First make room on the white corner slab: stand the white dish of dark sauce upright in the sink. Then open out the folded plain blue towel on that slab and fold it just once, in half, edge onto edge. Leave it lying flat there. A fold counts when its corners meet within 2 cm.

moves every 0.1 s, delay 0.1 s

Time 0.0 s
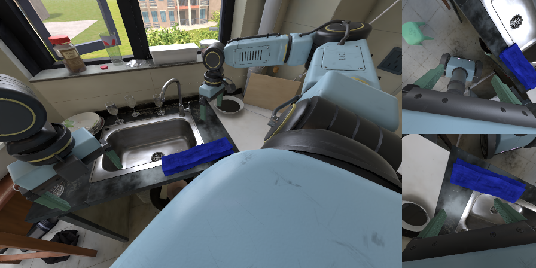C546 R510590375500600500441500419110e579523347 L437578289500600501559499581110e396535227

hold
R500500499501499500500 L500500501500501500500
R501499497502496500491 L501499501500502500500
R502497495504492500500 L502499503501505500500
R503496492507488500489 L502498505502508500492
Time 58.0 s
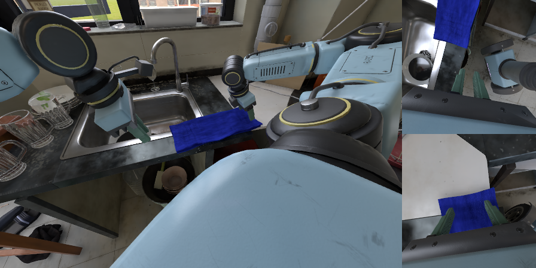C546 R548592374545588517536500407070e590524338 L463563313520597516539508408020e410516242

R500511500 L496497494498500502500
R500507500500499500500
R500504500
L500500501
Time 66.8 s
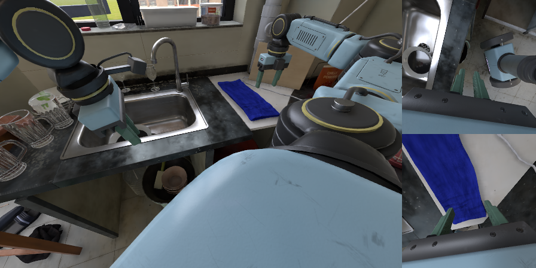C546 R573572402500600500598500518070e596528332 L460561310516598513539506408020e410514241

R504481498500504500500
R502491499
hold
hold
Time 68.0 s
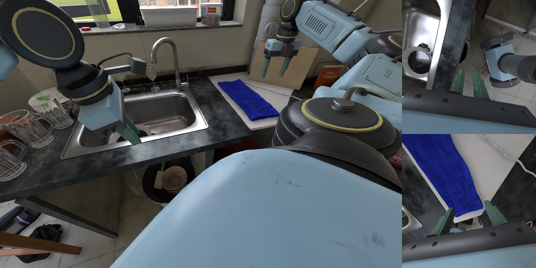C546 R575562401500600500599500512070e596527333 L460561310516598513539506408020e410514241

hold
hold
hold
hold
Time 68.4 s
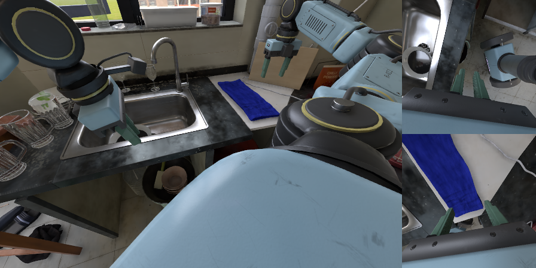C546 R575562401500600500599500512070e596527333 L460561310516598513539506408020e410514241

hold
hold
hold
hold
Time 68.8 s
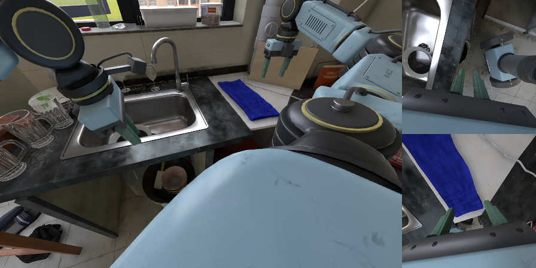C546 R575562401500600500599500512070e596527333 L460561310516598513539506408020e410514241

done
